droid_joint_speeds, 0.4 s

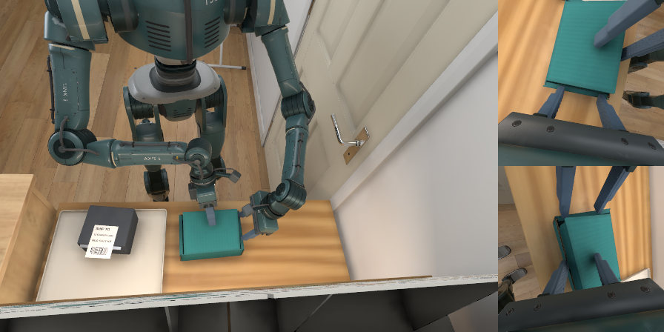R joints 40 18 -71 101 20 -84 -8, 452 -17 81, 45 6 -89, 88 -21 43, 48. L joints 43 16 -46 67 63 -84 -72, 508 67 66, -10 -42 -90, -97 23 0, 60. Torso joints 494. Base. Camera 763 -159 875, -46 32 -83, 36 92 16

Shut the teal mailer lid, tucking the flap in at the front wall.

[0.07, -0.07, 0.25, -0.30, 0.69, -0.07, -0.28, 0.57, 0.00, 0.00, 0.00, 0.00, 0.00, 0.00, 0.00, 0.45, 0.000, 0.000, 0.000, 0.000]
